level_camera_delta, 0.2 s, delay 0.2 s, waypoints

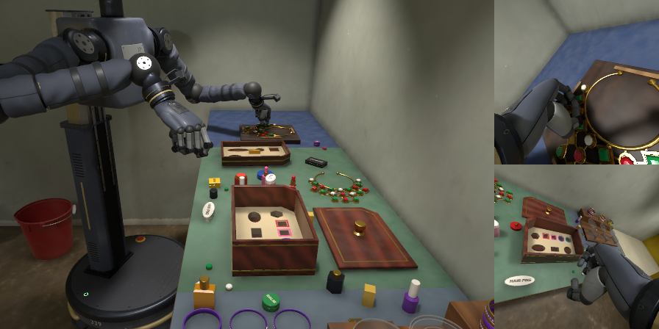R -122 307 755, 4 100 -3, 85 -5 -52, 16, tips 17 25 106, 17 68 108, 6 44 74, -10 40 66, -21 39 60. L 94 481 1590, 3 100 5, -40 6 -91, 0, tips 18 -40 105, 20 -51 107, 7 -44 65, -10 -41 58, -21 -40 52. Base. Camera 1290, 1 39 92, 100 -2 0

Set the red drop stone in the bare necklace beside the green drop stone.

R501500501500500500501t500500500i500500500m500500500r500500500l500500500 L500500500499501501501t500506501i499491500m500500504r500500501l500500504 B500500500
